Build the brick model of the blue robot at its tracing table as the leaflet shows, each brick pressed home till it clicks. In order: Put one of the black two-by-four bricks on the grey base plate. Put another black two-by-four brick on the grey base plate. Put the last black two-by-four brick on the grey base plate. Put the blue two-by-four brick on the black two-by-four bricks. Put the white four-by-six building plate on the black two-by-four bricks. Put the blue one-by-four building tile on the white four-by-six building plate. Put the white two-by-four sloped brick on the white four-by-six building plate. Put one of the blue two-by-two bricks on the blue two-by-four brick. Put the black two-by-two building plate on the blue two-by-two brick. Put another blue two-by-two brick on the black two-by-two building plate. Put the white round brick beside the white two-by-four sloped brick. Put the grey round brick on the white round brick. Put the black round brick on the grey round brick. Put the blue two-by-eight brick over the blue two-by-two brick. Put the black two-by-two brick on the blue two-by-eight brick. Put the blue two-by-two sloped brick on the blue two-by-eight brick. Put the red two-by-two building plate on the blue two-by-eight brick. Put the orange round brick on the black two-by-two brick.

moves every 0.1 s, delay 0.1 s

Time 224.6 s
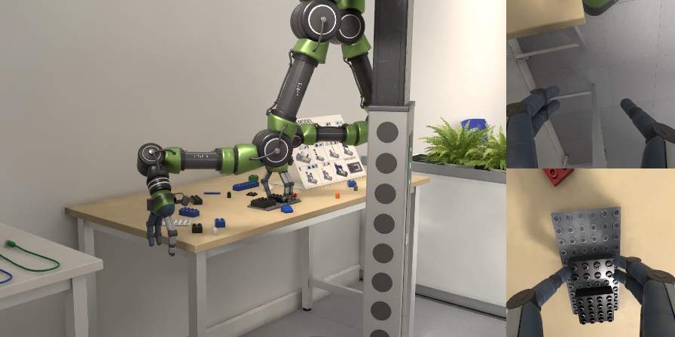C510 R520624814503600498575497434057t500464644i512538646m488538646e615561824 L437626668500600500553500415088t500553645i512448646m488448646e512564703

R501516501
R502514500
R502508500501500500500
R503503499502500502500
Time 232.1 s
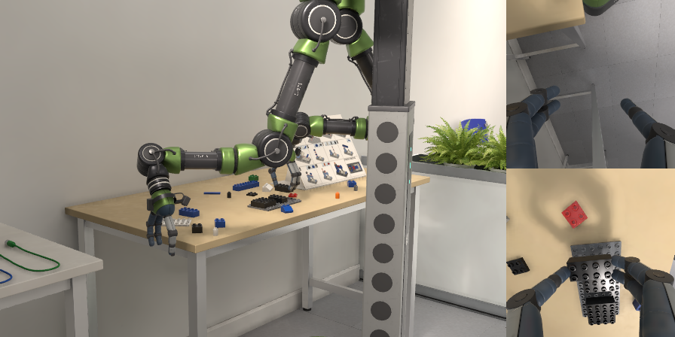C510 R530619826501600499575499434057t500463645i512537646m488537646e629554814 L437626668500600500553500415088t500553645i512448646m488448646e512565703

hold
hold
hold
hold
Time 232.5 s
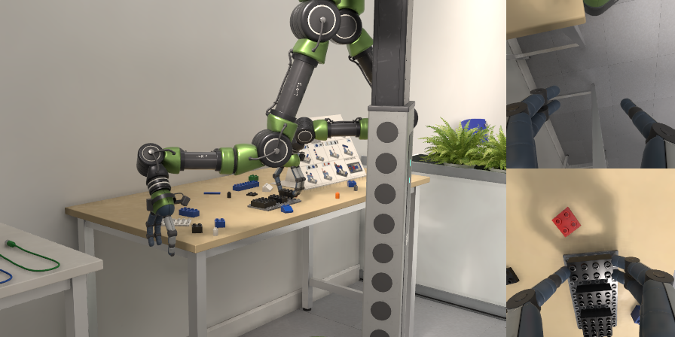C510 R532621826501600499575499434057t500463645i512537646m488537646e630553814 L437626668500600500553500415088t500553645i512448646m488448646e512565703

hold
R500500500
hold
R499501500
R500500500
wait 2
R502501500
R502502500499500500500
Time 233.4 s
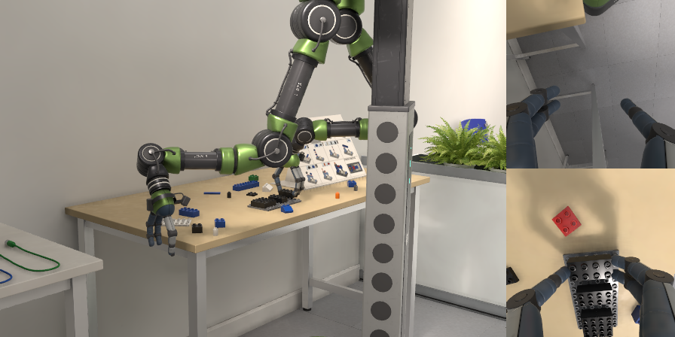C510 R531621826501600499575499434057t500463645i512537646m488537646e629554814 L437626668500600500553500415088t500553645i512448646m488448646e512565703

R502503500
R502503500
R502503500
R501504500
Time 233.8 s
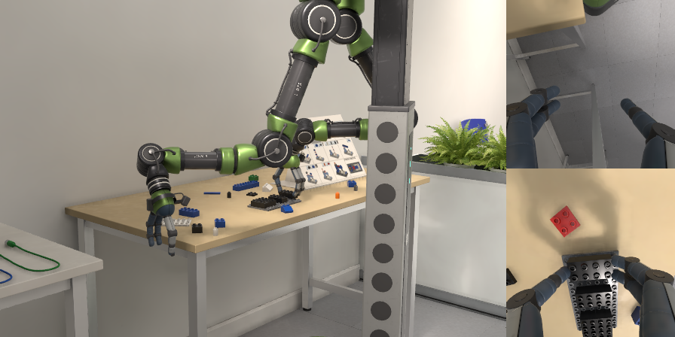C510 R531622826501600499576498435057t500463645i512537646m488537646e630553813 L437626668500600500553500415088t500553645i512448646m488448646e512565703

R501506500
R501508500
R501510500499501499500
R501513501498500498500
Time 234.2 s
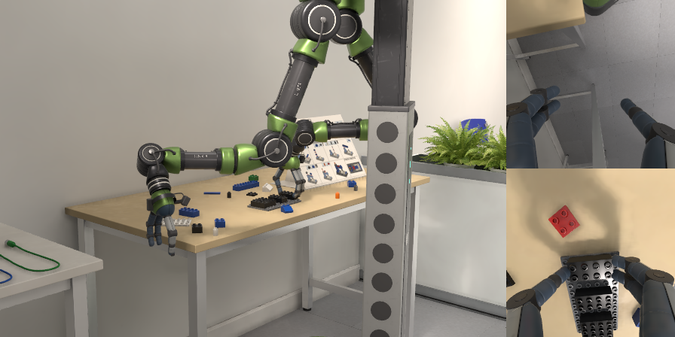C510 R531623826501600499575499434057t500463645i512537646m488537646e629554813 L437626668500600500553500415088t500553645i512448646m488448646e512564703

R501516501498500497500
R501518501498500497500
R501516500
R502514500
